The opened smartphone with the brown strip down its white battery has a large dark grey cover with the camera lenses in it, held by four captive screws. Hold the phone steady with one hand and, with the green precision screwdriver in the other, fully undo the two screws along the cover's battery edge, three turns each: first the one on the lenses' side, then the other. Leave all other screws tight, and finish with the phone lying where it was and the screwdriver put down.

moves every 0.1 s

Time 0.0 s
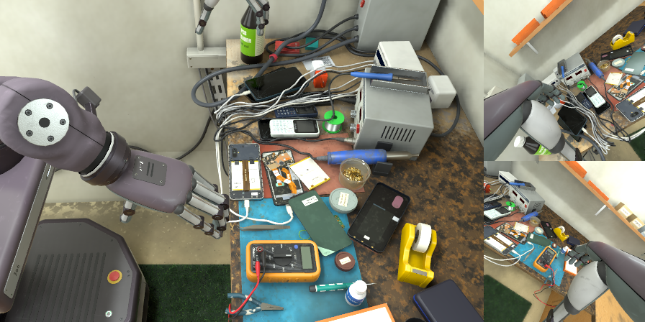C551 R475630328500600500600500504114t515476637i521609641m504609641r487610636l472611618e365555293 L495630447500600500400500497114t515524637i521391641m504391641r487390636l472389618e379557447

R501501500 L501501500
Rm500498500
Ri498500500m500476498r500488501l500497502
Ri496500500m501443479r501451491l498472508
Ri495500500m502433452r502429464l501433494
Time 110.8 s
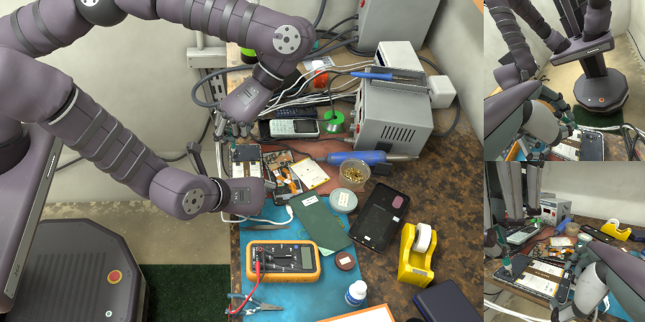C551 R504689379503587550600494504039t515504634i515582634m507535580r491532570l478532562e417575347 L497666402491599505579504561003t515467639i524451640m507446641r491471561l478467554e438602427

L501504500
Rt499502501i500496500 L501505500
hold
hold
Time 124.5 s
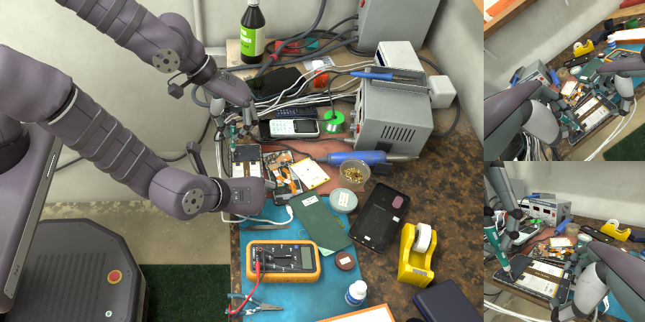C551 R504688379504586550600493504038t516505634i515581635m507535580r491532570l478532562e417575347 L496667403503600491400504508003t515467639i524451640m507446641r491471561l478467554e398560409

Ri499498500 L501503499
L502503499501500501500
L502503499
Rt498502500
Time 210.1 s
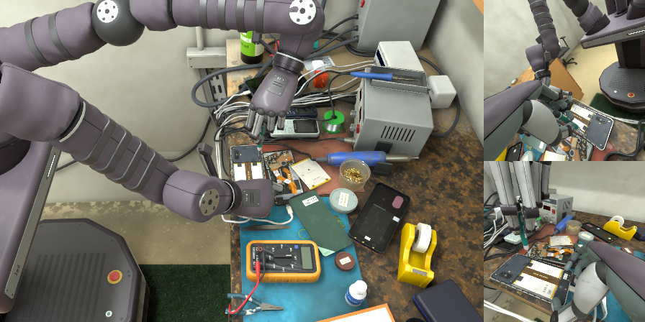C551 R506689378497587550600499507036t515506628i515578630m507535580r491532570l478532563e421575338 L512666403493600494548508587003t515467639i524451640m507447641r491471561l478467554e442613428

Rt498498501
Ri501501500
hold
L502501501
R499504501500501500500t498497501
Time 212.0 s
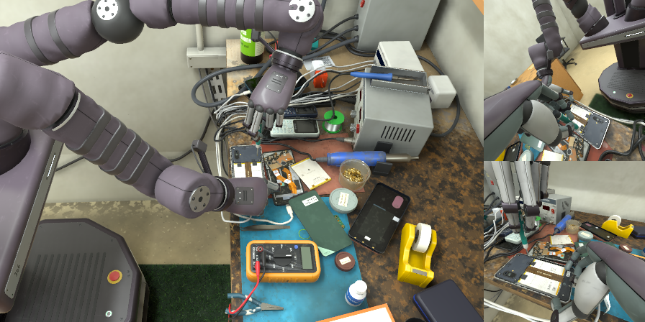C551 R504689379499587550600499504036t515506629i515579630m507535580r491532570l478532563e419575342 L511665405492600494548509587003t515467639i524451640m507447641r491471561l478467554e442613429

L505503496
Ri500498501 L505504497499500500500
hold
L503502500
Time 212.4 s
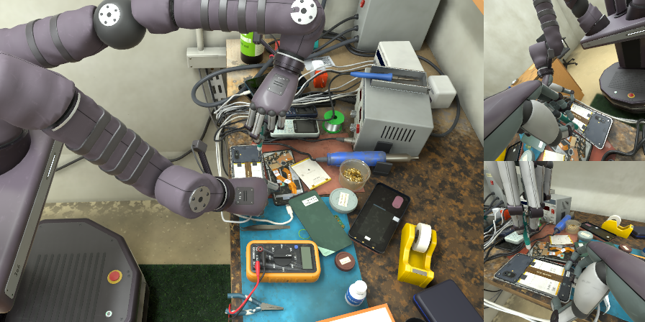C551 R504689379500587550600498504036t515506629i515578630m507535580r491532570l478532563e419575342 L512666404493599493548510587003t515467639i524451640m507447641r491471561l478467554e443615427

hold
hold
L504502500
L505504500
Ri499498500 L504505500
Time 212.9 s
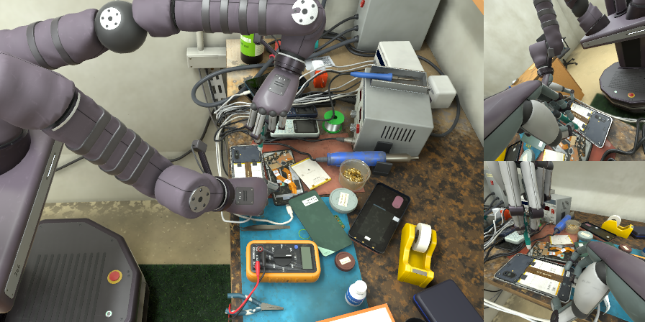C551 R504689379500587550600498504036t515506629i515578630m507535580r491532570l478532563e419575342 L513667404493599493548510587003t515467639i524451640m507447641r491471561l478467554e443616426

L503505500
hold
L503503500
hold
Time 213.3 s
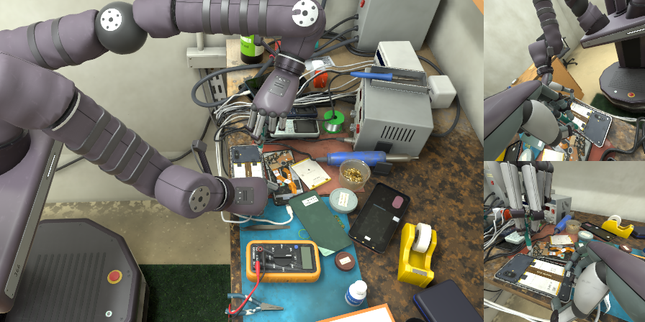C551 R504689379500587550600498504036t515506629i515578630m507535580r491532570l478532563e419575342 L513667404493599493548510587003t515467639i524451640m507446641r491471561l478467554e443616426

Ri500499500
hold
L502502499
L502500499
L502498500
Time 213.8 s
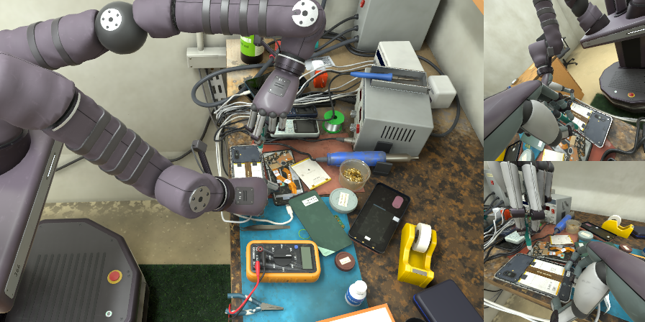C551 R504689379499587550600499504036t515506629i515578630m507535580r491532570l478532563e419575342 L513667404493599493548510587003t515467639i524451640m507447641r491471561l478467554e443616426

hold
Ri500499501
L502501499
L502503499
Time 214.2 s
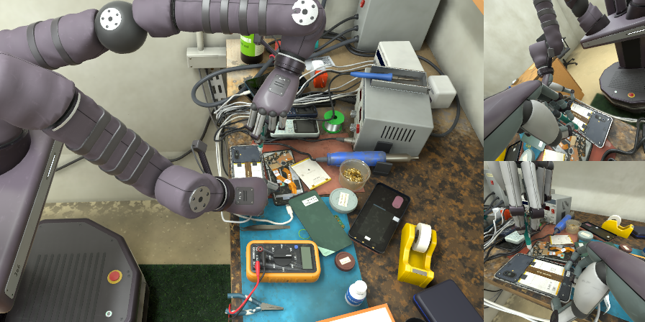C551 R504689379499587550600499504036t515506629i515578630m507535580r491532570l478532563e419575342 L513667404493599493548510587003t515467639i524451640m507447641r491471561l478467554e443616426

L502504499
L502504500
L502503500
Ri499500501
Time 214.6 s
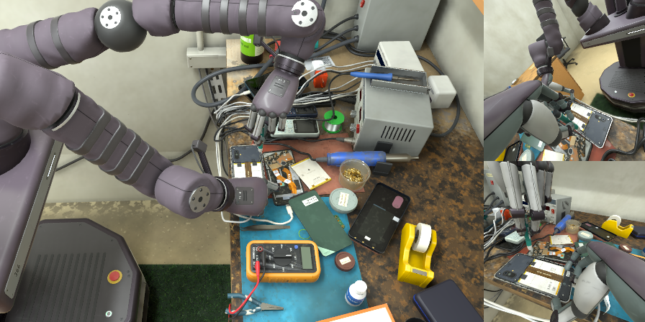C551 R504689379499587550600499504036t515506629i515578630m507535580r491532570l478532563e419575342 L512667403493599493548510587003t515467639i524451640m507447641r491471561l478467554e443616427

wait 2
L503501500
L503499500
hold
L502499500
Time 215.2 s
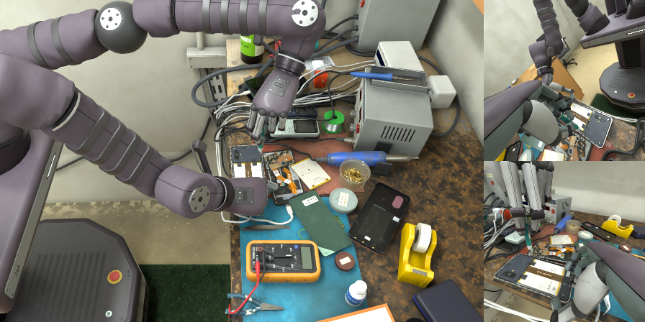C551 R504689379500587550600498504036t515506629i515578630m507535580r491532570l478532563e419575342 L513667404493599493548510587003t515467639i524451640m507447641r491471561l478467554e443616426

L502501500
L502503500
L502505500
L502505500
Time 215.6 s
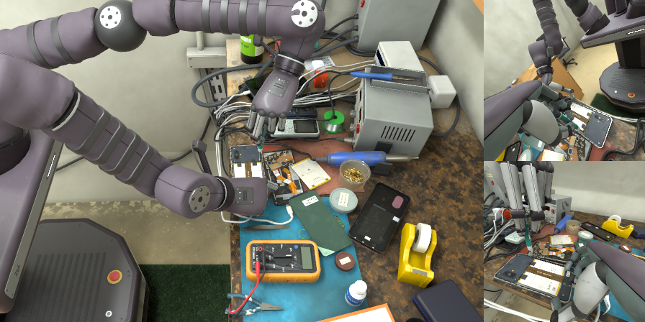C551 R504689379500587550600498504036t515506629i515578630m507535580r491532570l478532563e419575342 L512668403493599493548510587003t515467639i524451640m507447641r491471561l478467554e443616427

hold
hold
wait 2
L502503500500499500500
L502503499501493500500
